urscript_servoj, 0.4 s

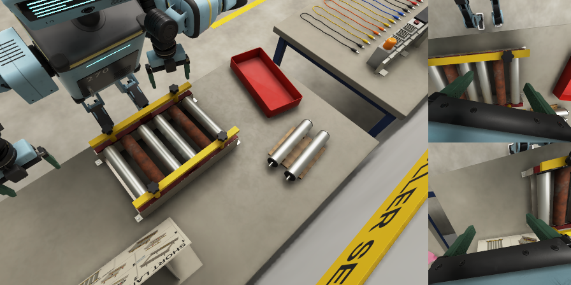R joints 14 124 27 109 123 -86 31, 430 -381 1063, 0 0 -100, 0 100 0, 110. L joints 146 35 -87 121 -63 94 -111, 371 112 1048, 1 0 -100, 33 94 0, 109. Torso joints 362. Base. Camera 920 -201 1716, -35 34 -87, 66 75 3
servoj([0.2431, 2.1692, 0.4797, 1.9058, 2.1534, -1.5015, 0.5461]) # right
rq_move(0) # right
servoj([2.5512, 0.6040, -1.5157, 2.1157, -1.0972, 1.6372, -1.9374]) # left
rq_move(2) # left
set_torso([0.362])
set_base([0.000, 0.000, 0.0000])

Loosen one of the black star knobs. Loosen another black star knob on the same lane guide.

servoj([0.2419, 2.1694, 0.4791, 1.9054, 2.1525, -1.5010, 0.5457]) # right
servoj([2.4575, 0.7036, -1.5363, 2.3295, -1.1920, 1.5771, -2.0413]) # left
rq_move(134) # left
set_base([0.000, 0.000, 0.0001])
